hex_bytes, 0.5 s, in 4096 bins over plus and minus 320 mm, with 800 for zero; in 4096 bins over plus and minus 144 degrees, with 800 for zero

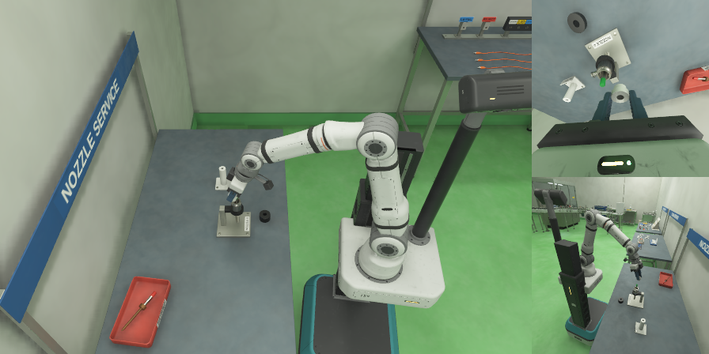R -111 1017 898, -36 93 12, -33 0 -95, 31. Base. Camera 1244, 0 72 69, 100 0 0

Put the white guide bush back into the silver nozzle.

7FD74684880F7FE815FFF800800800
